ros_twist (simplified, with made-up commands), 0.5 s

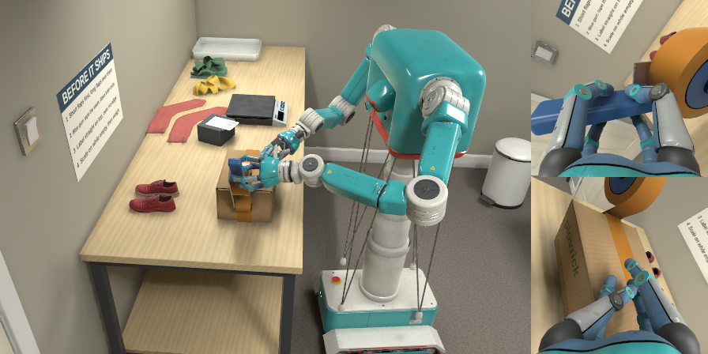R 493 86 149, 73 58 -36, 63 -78 1, 0, tips 0 21 112, 18 0 131, 0 24 129, -15 0 130. L 596 327 260, 93 -31 -21, -34 -93 -13, 26, tips 0 18 122, 19 0 122, 0 -21 122, -22 0 122. Base. Camera 594 1447 997, -6 -83 -56, -100 6 1

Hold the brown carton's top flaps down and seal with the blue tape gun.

right_twist: {linear: {x: 0.000, y: 0.000, z: 0.000}, angular: {x: 0.00, y: 0.00, z: 0.00}}
right_gripper: {position: 0.000}
right_thumb: {thumb_x: 0.000, thumb_y: 0.000, thumb_z: 0.000}
right_index: {index_x: 0.000, index_y: 0.000, index_z: 0.000}
right_middle: {middle_x: 0.000, middle_y: 0.000, middle_z: 0.000}
right_ring: {ring_x: 0.002, ring_y: 0.000, ring_z: 0.001}
left_twist: {linear: {x: 0.001, y: 0.010, z: 0.024}, angular: {x: 0.24, y: -0.04, z: 0.00}}
left_gripper: {position: 0.012}
left_thumb: {thumb_x: 0.000, thumb_y: 0.000, thumb_z: 0.000}
left_index: {index_x: 0.000, index_y: 0.000, index_z: 0.000}
left_middle: {middle_x: 0.000, middle_y: 0.000, middle_z: 0.000}
left_ring: {ring_x: 0.000, ring_y: -0.002, ring_z: -0.001}
cmd_vel: {linear: {x: 0.000, y: 0.000}, angular: {z: 0.000}}
